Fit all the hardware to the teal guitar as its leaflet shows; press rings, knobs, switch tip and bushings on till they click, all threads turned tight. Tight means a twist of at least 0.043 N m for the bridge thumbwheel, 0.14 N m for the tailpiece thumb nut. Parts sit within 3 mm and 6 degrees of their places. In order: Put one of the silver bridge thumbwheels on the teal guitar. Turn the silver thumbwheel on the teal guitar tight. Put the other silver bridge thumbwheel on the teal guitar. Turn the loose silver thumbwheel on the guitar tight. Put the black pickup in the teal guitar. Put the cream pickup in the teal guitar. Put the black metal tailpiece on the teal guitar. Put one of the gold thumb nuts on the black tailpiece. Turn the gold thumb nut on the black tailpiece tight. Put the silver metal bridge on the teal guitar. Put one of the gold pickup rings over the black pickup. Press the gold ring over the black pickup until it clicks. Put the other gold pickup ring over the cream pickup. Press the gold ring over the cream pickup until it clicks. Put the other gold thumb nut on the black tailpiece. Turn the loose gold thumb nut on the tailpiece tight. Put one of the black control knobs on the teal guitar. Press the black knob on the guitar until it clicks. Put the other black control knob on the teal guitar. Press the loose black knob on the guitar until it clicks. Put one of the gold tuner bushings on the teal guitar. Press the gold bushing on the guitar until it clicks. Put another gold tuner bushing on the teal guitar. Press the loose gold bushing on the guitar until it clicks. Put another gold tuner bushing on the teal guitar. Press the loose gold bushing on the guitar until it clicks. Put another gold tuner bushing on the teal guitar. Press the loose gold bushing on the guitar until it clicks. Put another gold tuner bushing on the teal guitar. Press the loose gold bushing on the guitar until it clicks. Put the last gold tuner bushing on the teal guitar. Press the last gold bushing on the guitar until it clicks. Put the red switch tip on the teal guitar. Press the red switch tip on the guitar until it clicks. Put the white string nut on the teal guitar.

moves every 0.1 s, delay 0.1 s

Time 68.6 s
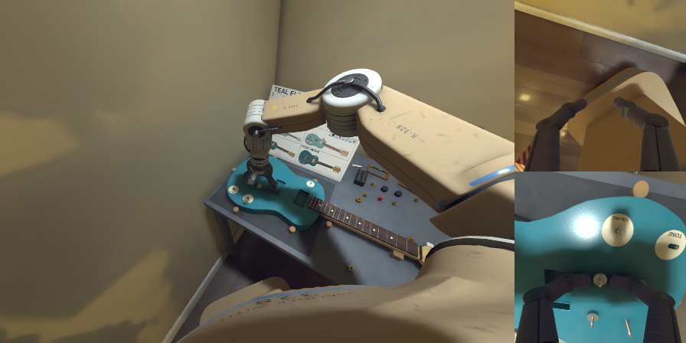C548 R502634348501600501402501521025t500479630i500521630e543537325 L420727208500600500521500598040t500528646i500472647e403603210 E480549

R502499499500448500500
R501499499499449500500
R501499499499447500500e497498499
R501498499500447500500e499501501
R502499499500448500500
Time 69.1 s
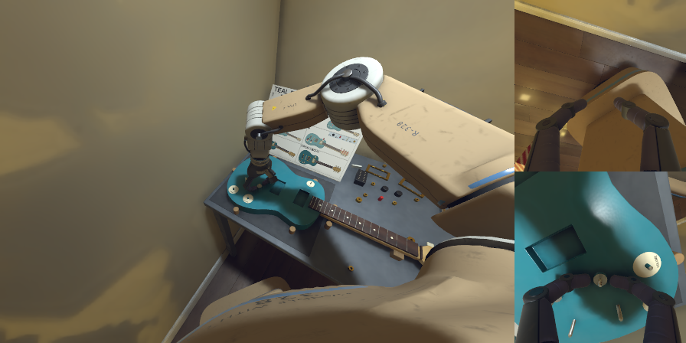C548 R502634348501600500428501430025t500479630i500521630e542534325 L420727208500600500521500598040t500528646i500472647e402603210 E480549

R502499499500448500500e499500500
R501499499500448500500e500503500
R501499500500449500500e501504499
R501498500500448500500
R501498499500448500500e498499500
